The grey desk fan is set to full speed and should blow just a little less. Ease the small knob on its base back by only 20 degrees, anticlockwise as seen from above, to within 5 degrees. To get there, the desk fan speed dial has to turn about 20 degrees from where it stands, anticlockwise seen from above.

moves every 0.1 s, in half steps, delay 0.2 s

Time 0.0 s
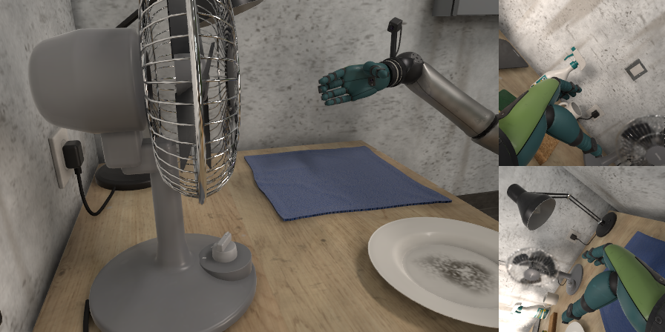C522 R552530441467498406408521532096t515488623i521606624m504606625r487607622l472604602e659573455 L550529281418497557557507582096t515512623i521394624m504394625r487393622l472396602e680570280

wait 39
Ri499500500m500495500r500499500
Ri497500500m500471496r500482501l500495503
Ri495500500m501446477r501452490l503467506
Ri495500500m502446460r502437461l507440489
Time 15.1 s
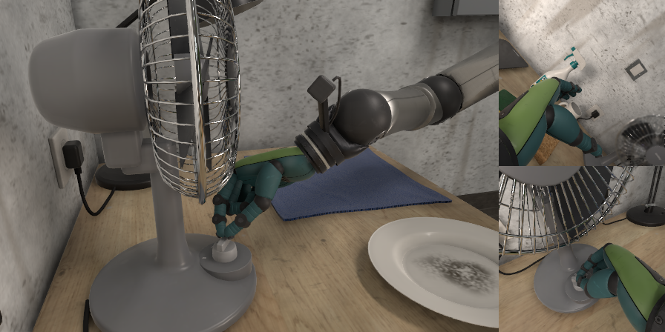C522 R495564354462573443416500555000t516551620i517560624m507544566r490541559l478541553e590539433 L550529281418497557557507582096t515512623i521394624m504394625r487393622l472396602e680570280

Rm500501500r499501500l501500500
Rm500500503r499500502l501499502
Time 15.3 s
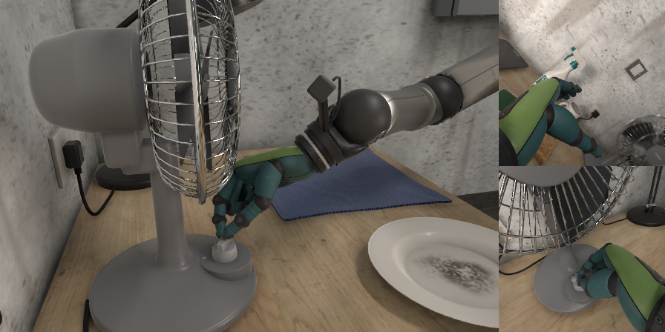C522 R495564354462573443416500555000t515551621i516561624m507544564r490542557l478542552e590539433 L550529281418497557557507582096t515512623i521394624m504394625r487393622l472396602e680570280

Rt500505499i500495499m500500504r500499503
R500502500501500498500t500503499i500497499m500499503r500500502l500499502
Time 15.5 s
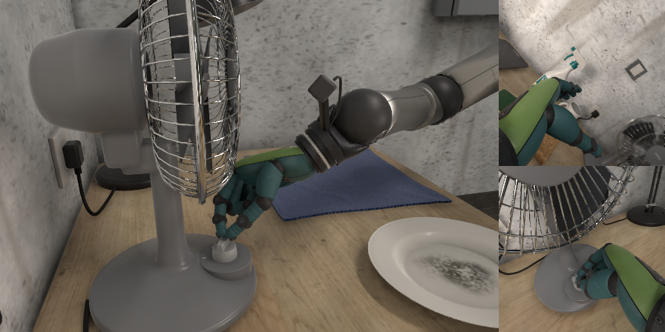C522 R495564354462573443416500555000t516546622i516562624m507544562r490542556l478542551e590539433 L550529281418497557557507582096t515512623i521394624m504394625r487393622l472396602e680570280

R500500500t499487502i499507501m500498504r500500502l501498503
R500498500500502500500t500472504i499519502m500498505r500497504l501498503
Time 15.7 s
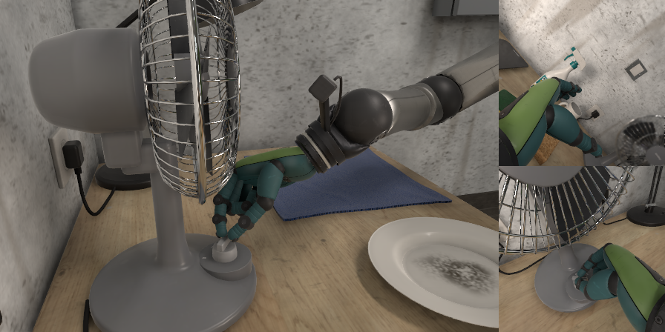C522 R495564354462573443416500555000t516546622i516562624m507544565r490542558l479541553e590539433 L550529281418497557557507582096t515512623i521394624m504394625r487393622l472396602e680570280

R503496502500508500500t500468503i499522502r500497504l500499502
R503496505500516500500t500474500i499517500r500498504l500500502
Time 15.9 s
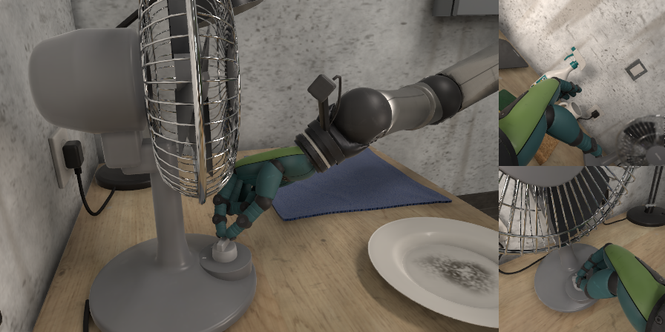C522 R495564354463573443416500555000t515546622i516562624m507544567r490542559l478540554e589539433 L550529281418497557557507582096t515512623i521394624m504394625r487393622l472396602e680570280

R505498507500522500500i500507499m499501504l500500502
R507500508500524500500t500493499i500501499l501499502
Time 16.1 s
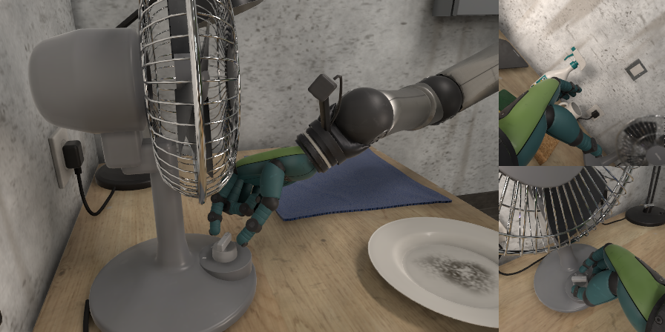C522 R496563354461573444418500557020t515525625i515577626m507542570r490539562l479539556e590539433 L550529281418497557557507582096t515512623i521394624m504394625r487393622l472396602e680570280

R508498506500526500500r500501501l500500502
R508498506500526500500i500499500m500501501r500501501
